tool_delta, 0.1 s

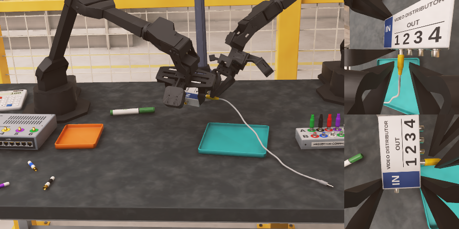R 27 493 1238, 10 87 49, 94 8 -33, 55. L 97 484 1254, -46 84 -29, 26 43 86, 26. Camera 1389, -2 39 92, 100 4 0

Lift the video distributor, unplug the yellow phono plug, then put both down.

R500500500500500500496 L501499504500500500501
